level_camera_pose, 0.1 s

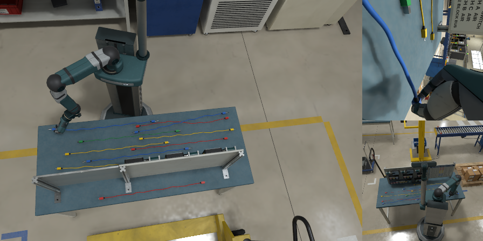R -678 1863 644, -76 64 7, -6 4 -100, 1, tips 16 35 124, 16 58 125, 7 45 62. Base. Camera 2802, 10 92 37, 99 -11 0
R331966411424564507494504400001t500500500i500500500m500500500 B500500500

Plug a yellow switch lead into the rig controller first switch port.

R323966410424564509492505400000t503530486i506469484
